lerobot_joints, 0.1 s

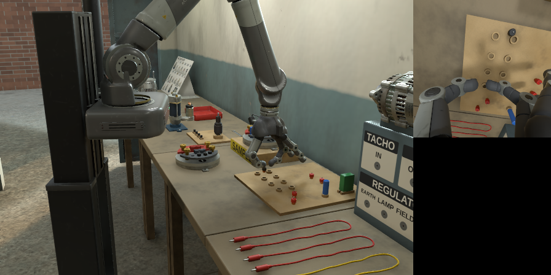R joints -17 37 -3 123 0 24 -23, 484 110 882, 0 0 -100, 90 44 0, 14, tips 0 -20 158, 30 124 157, 0 17 160, -30 124 157. Torso joints 844. Base. Camera 256 -1108 1353, 2 96 -29, 100 -3 -1
{"j1.pos": -17.2, "j2.pos": 37.3, "j3.pos": -3.2, "j4.pos": 122.5, "j5.pos": -0.2, "j6.pos": 23.6, "j7.pos": -22.6, "grip.pos": 9, "thumb_x.pos": 0.0, "thumb_y.pos": -19.9, "thumb_z.pos": 157.9, "index_x.pos": 30.3, "index_y.pos": 124.2, "index_z.pos": 156.8, "middle_x.pos": 0.0, "middle_y.pos": 17.2, "middle_z.pos": 160.0, "ring_x.pos": -30.3, "ring_y.pos": 124.2, "ring_z.pos": 157.0, "t1.pos": 843.7, "forward.pos": 0.0, "left.pos": 0.0, "turn_left.pos": 0.0}

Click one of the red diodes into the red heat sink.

{"j1.pos": -9.9, "j2.pos": 39.1, "j3.pos": -1.7, "j4.pos": 118.3, "j5.pos": -3.9, "j6.pos": 26.4, "j7.pos": -31.1, "grip.pos": 9, "thumb_x.pos": 0.0, "thumb_y.pos": -19.8, "thumb_z.pos": 157.9, "index_x.pos": 30.3, "index_y.pos": 123.9, "index_z.pos": 157.3, "middle_x.pos": 0.0, "middle_y.pos": 17.2, "middle_z.pos": 159.6, "ring_x.pos": -30.3, "ring_y.pos": 123.5, "ring_z.pos": 157.8, "t1.pos": 843.7, "forward.pos": -0.1, "left.pos": 0.0, "turn_left.pos": 0.0}
